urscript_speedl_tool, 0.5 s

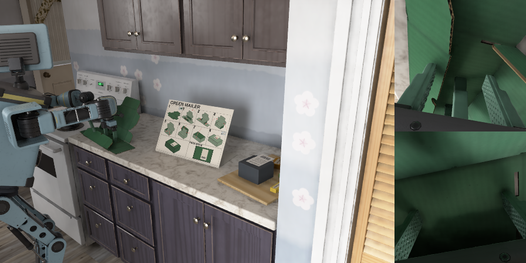R -555 750 1962, 1 100 0, 67 0 -74, 99. L -644 711 2039, 32 92 -24, 72 -7 69, 59. Base. Camera 765, -1 35 94, 100 3 0

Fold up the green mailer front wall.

speedl(in_tool([0.000, 0.000, 0.000, 0.00, 0.00, 0.00]), a=5) # right
rq_move(22) # right
speedl(in_tool([0.001, 0.002, 0.002, 0.00, 0.00, 0.00]), a=5) # left
rq_move(125) # left
set_base([0.000, 0.000, 0.000])
